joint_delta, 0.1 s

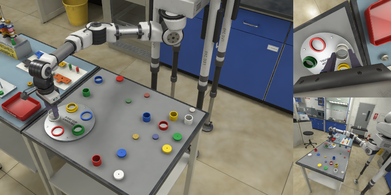R joints 52 95 -86 62 -88 96 -159, 848 -231 52, 1 0 -100, -18 -98 0, 39. Torso joints 518. Base. Camera 1393 579 972, -62 -39 -69, -53 85 0

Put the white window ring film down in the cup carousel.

R502495498505498495503496 B500500500
